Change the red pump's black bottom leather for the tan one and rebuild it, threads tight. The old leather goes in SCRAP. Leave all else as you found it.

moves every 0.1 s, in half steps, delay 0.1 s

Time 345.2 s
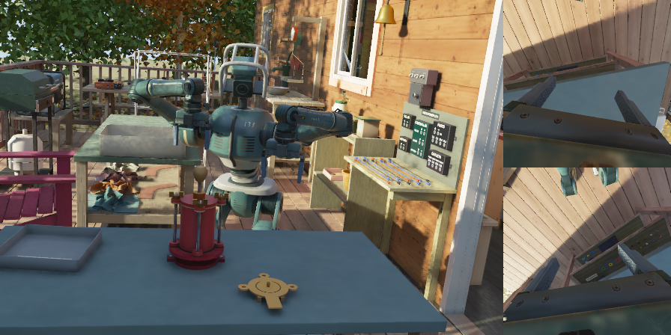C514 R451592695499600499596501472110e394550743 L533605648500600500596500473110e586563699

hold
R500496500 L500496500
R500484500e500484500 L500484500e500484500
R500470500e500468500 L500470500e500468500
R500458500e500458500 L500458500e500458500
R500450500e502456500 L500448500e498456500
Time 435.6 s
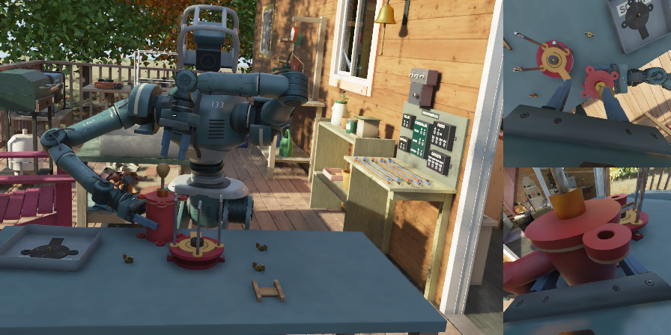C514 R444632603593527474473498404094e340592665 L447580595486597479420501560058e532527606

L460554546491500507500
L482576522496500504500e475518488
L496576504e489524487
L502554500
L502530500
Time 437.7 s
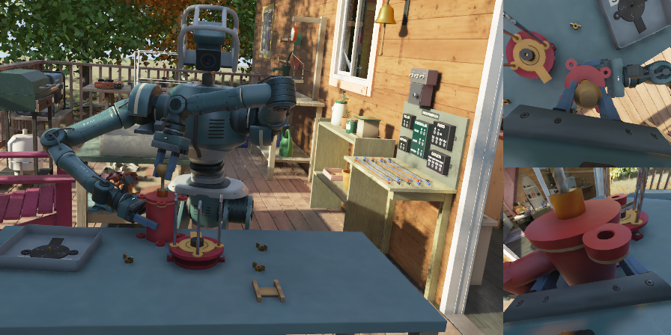C514 R444631603593527474473499404094e340591665 L440598603481595474420500559039e523530603

R500468502 L498462504
R498470502 L500460504
R498478502 L500468502
L500480502
R500494502
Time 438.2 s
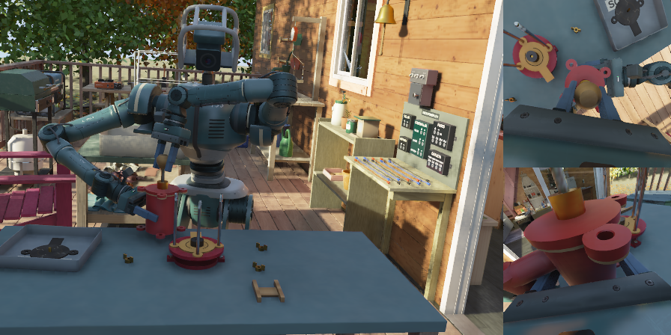C514 R444626603593528474473498404094e339587664 L440592603481595474420500559039e523527604

hold
hold
R500496502 L500492504498500500500
R500494502 L500490504
R500486502 L500482504
R500476502 L502472502
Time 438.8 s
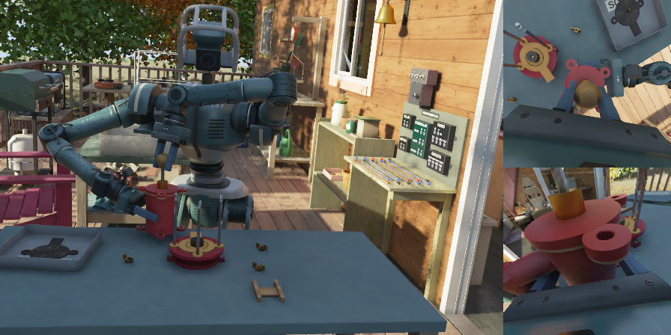C514 R444625603593527474473498404094e339587664 L440591603482595474420501559039e523527605

R500460502 L502454502
R500442502 L502436502
R498424502e487448493 L500420502
R498416502e488444495 L500412502
R500412502e490444497 L502408502
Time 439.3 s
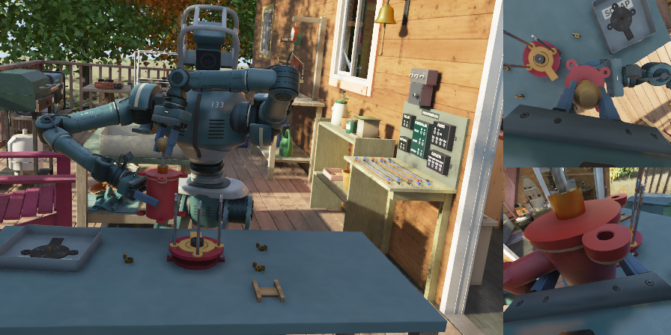C514 R444612603592528474473499404094e336579663 L440577603481595474420500559039e525523607

R500410502e494444497 L502408502
R500410502e492442501 L502408502
R500410502e494446503 L502408502
R502410500e498450498 L504408500
R507414493e502454496 L507412493
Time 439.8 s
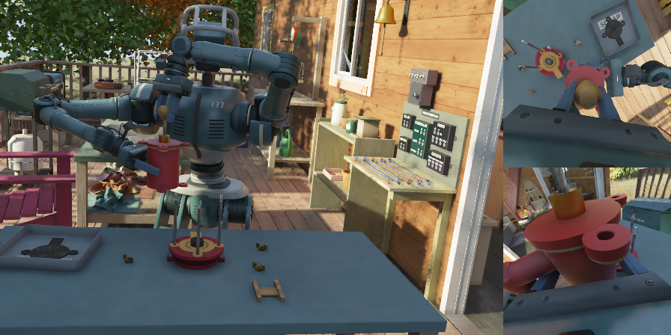C514 R444589604592528474473499404094e334564663 L441553603481595475420500559039e525515612

R520428478e514458473 L520426478
R531448463 L533444463
R540468450 L544466450
R543484446 L548482448
R545490446500500498500 L546488448
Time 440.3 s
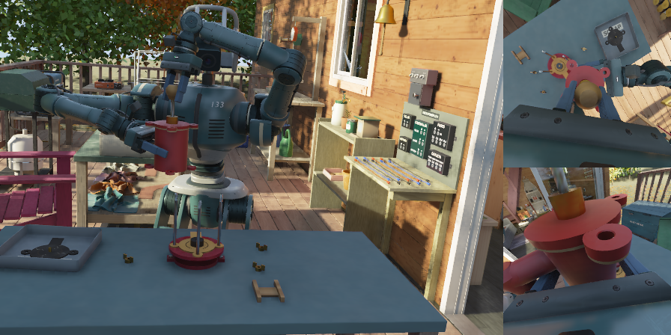C514 R452575594592528474473499404094e339554654 L449540594481595474420500560039e528512615

R543490446 L546488450
R544490448 L546488450496500500500
R543490446 L546488450
R543490446 L546488450
R541490446 L546490450
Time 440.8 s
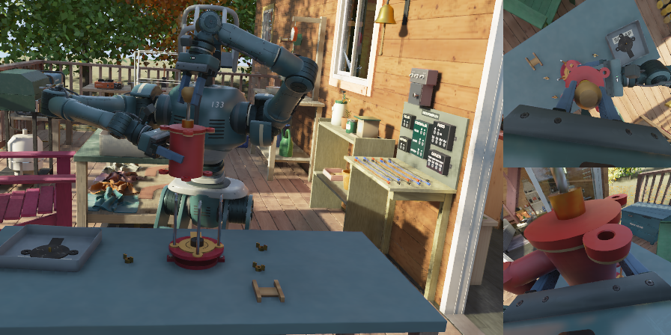C514 R465574579593528474474499404094e351553638 L461539578481595473420501559039e537517613

R540494450 L544492452
R536500455 L539498458e518508500
R525512468 L528510471496498498500e516508501
R513522483 L515520487e516512499
R502520496 L504518498e512510499
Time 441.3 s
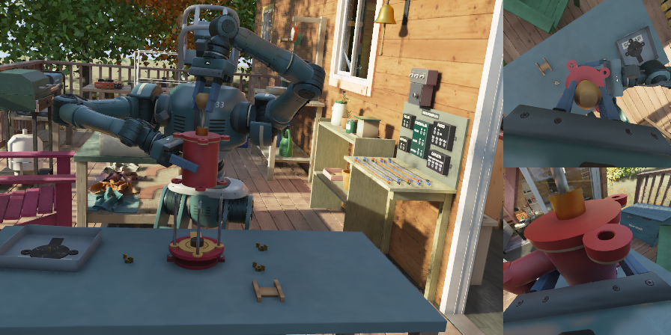C514 R475578567593528474474498404094e364557627 L472542567481594473419501559039e542520612

R496510500 L500508504e506504499
R496500502 L501500506e504500502
Le502498502
R498492502
hold
hold
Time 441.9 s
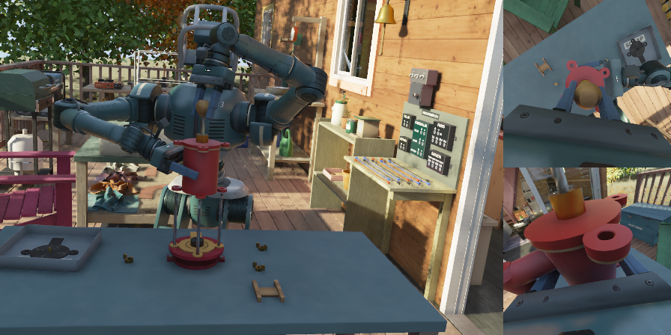C514 R475581566592528474474498404094e365560627 L472546566481594472419501559039e544523612

R498496504500502498500 L501494506
R498502504 L501500506498500498500
R498508504 L500506504
R496510502 L502508504
R498508502 L502508504
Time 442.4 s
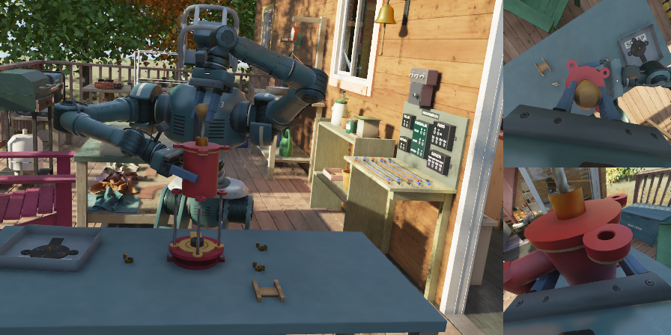C514 R475584566592527473473498404094e364562627 L472548566481594472420502559039e545523611

R498506504 L502504504
R498502504 L502500504
hold
hold
hold
R498500502 L500498504
